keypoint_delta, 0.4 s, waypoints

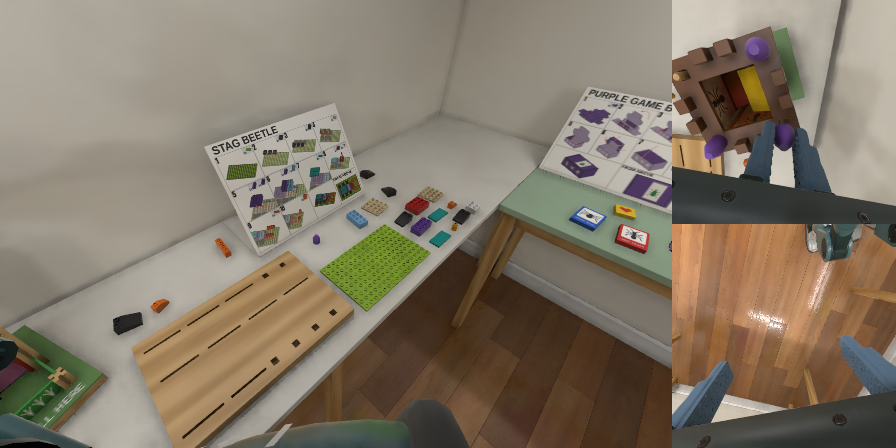R 439 301 44, 0 100 1, -96 -1 27, 110. L -622 339 271, 0 100 0, -59 0 81, 19. Base. Camera 583, 0 66 75, 100 0 0

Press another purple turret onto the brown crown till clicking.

R500500500 L500511500512500485490500516 B500500500
